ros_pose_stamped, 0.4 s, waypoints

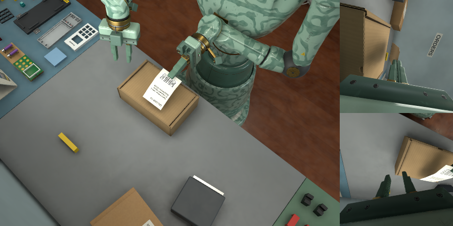R 469 -151 161, 22 13 -97, -51 86 0, 32. L 407 6 143, 98 2 -18, 18 0 98, 0. Base. Camera 792 313 935, -32 -26 -91, -65 76 1
right_pose: {position: {x: 0.4687, y: -0.1507, z: 0.1613}, orientation: {x: -0.260, y: 0.957, z: 0.036, w: 0.127}}
right_gripper: {position: 0.0319}
left_pose: {position: {x: 0.4074, y: 0.0064, z: 0.1428}, orientation: {x: 0.538, y: 0.548, z: 0.456, w: 0.450}}
left_gripper: {position: 0.0000}
base: {forward: 0.0000, left: 0.0000, turn_left: 0.000}

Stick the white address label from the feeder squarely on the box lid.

right_pose: {position: {x: 0.4688, y: -0.1506, z: 0.1611}, orientation: {x: -0.260, y: 0.957, z: 0.036, w: 0.127}}
left_pose: {position: {x: 0.4018, y: -0.0050, z: 0.1432}, orientation: {x: 0.543, y: 0.545, z: 0.453, w: 0.452}}
base: {forward: -0.0001, left: 0.0001, turn_left: 0.000}
